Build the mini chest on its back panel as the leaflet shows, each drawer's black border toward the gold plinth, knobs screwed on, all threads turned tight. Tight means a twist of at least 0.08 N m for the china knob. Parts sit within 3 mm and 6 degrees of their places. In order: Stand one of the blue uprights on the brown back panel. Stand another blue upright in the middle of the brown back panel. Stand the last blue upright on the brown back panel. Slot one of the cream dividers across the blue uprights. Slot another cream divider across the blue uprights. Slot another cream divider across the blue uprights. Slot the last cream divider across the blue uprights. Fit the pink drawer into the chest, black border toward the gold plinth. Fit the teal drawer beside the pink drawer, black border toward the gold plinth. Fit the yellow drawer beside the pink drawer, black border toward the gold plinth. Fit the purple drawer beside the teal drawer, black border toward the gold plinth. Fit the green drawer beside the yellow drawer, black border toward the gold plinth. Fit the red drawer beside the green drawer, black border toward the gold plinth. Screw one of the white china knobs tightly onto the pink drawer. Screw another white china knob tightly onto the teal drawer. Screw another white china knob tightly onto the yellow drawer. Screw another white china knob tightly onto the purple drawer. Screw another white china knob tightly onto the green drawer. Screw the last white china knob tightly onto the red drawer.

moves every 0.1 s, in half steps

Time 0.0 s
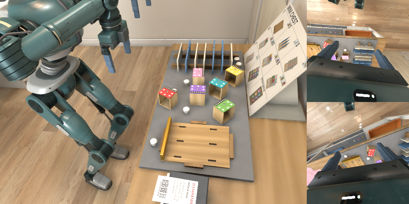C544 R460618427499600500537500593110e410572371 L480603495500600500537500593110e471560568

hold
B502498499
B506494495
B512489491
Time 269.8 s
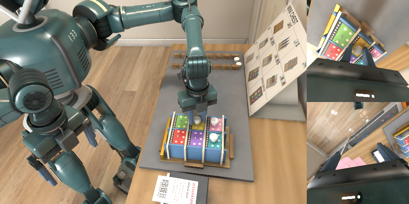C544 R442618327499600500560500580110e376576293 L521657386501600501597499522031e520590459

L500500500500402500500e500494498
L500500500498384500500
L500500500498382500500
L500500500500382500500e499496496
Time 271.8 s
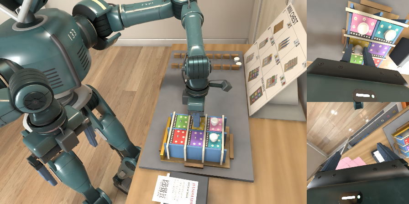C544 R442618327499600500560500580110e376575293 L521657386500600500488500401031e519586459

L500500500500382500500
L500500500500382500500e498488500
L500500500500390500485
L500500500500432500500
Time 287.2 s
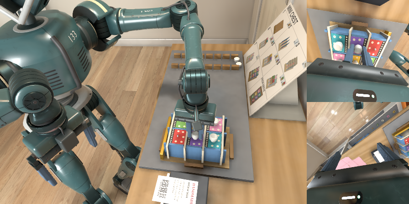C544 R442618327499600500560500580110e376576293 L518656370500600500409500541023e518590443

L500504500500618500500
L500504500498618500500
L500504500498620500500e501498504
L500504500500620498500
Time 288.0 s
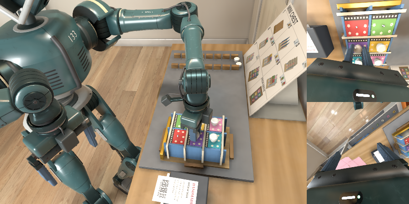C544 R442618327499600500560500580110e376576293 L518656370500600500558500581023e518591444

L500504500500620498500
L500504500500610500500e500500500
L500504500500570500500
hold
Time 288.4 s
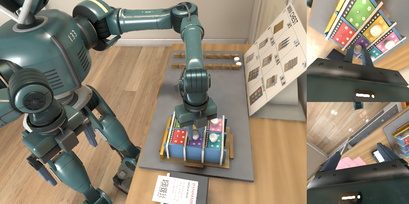C544 R442618327499600500560500580110e376576293 L518656370500600500597500524023e518591444

hold
hold
L500504500500500500510
L500504500500500500508
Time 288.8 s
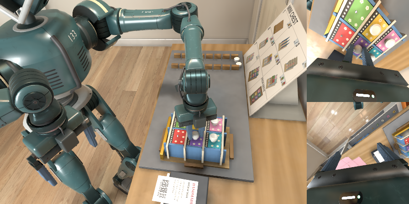C544 R442618327499600500560500580110e376576293 L518656370500600500598500520030e518591444

hold
hold
L500500500500474500500
L500500500500428500500
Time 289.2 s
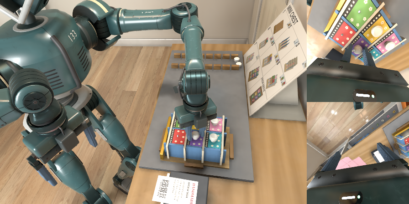C544 R442618327499600500560500580110e376576293 L518656370500600500594500534031e518592444

L500500500500394502500
L498500500500382502500
L500500500500382500500
L500500500500382500500e500494498
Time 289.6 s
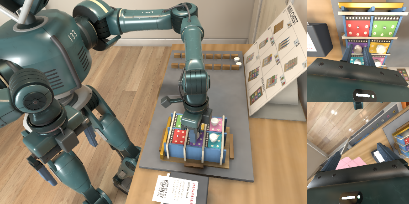C544 R442618327499600500560500580110e376576293 L518656370500600500534500594031e518592443

L500498500500382502500
L500498500500382502500
L500500500500382500500
L500500500500382500500e500494498
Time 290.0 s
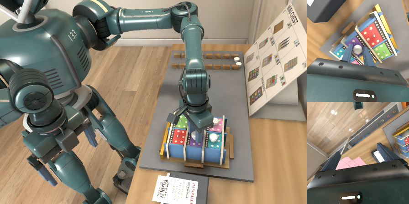C544 R442618327499600500560500580110e376576293 L518656370500600500448500586031e518591443

L500500500500382500500
L500500500500382502500
L500500500500382502500
L500500500500382500500e500494498
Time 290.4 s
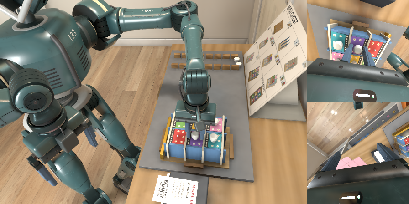C544 R442618327499600500560500580110e376575293 L518656370499600500401499514031e518590443

L500500500500382500500
L500500500500382500500
L500500500500382502500
L500500500500382502500e498488500
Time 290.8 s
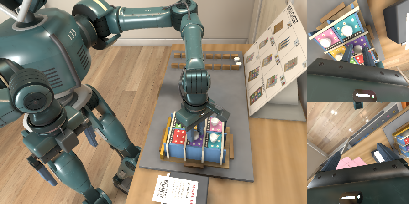C544 R442618327499600500560500580110e376575293 L518656370499600500420499440031e518589443

L500500500500382500500
L500498500500382500500
L500498500500382502500
L500500500500382502500
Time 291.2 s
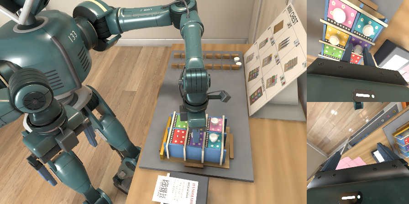C544 R442618327499600500560500580110e376576293 L518656370499600499507499400031e518587443

L500500500502382502500
L500500500502382502500
L500500500500408500485
L500500500500456500500
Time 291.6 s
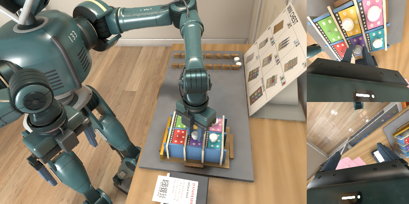C544 R442618327499600500560500580110e376576293 L517656370500600500570500429029e518587443

hold
L500500500500500500500
L500500500500528500500
L500500500500574500500
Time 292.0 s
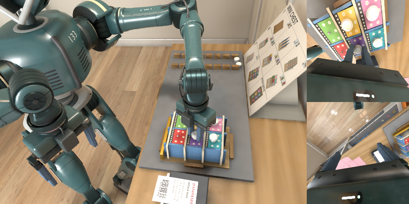C544 R442618327499600500560500580110e376576293 L518656370499600500562500421024e518587443

L500500500500606498490
L500500500500616498500e501498504
L500500500500618500500
L500502500500618500500
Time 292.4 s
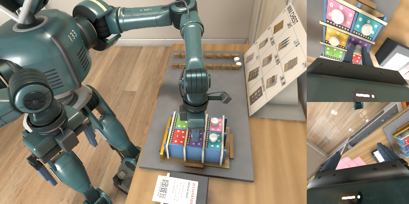C544 R442618327499600500560500580110e376576293 L517656370499600500480500402023e518587443

L500502500498618498500
L500500500498618498500
L500502500500618498500
L500502498500618498500
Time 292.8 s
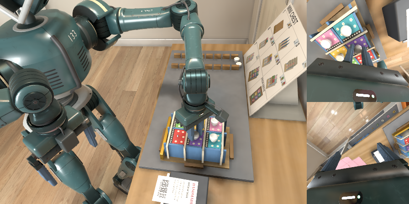C544 R442618327499600500560500580110e376576293 L517656370500600500411500454023e518589443

L500502500500618500500e500500500
L500502500498618500500
L500502500498618500500
L500502500500618500500
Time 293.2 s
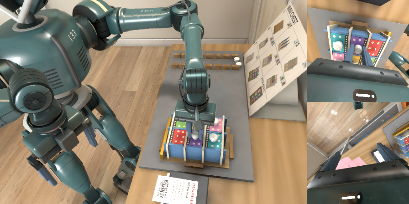C544 R442618327499600500560500580110e376576293 L517656370499600500404499530023e518590443

L500502500500618498500
L500502500498618498500
L500502500498618500500e500498502
L500502498500618500500
